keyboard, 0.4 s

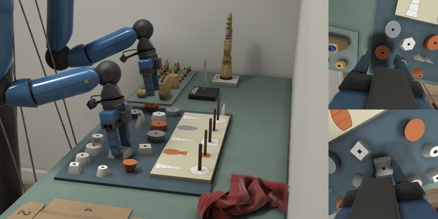R -119 587 1374, 16 98 -8, -43 0 -90, 49. L -35 531 1784, 17 99 -4, -22 0 -98, 68. Base. Camera 1382, 0 32 95, 100 -1 0

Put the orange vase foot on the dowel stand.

R> x6
